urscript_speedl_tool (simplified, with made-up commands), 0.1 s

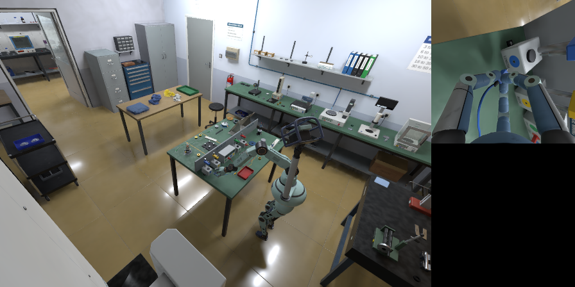R 75 1482 1419, -64 69 33, 7 -38 92, 4, tips 0 -13 145, 3 2 141, -11 8 145. Base. Camera 1551, 3 61 79, 100 -5 0

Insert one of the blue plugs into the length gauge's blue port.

speedl(in_tool([0.003, -0.016, 0.052, -0.20, 0.06, 0.16]), a=5)
rq_move(255)
set_thumb([0.000, 0.000, 0.000])
set_index([0.000, 0.000, 0.000])
set_middle([0.001, -0.010, -0.010])
set_base([0.000, 0.000, 0.00])
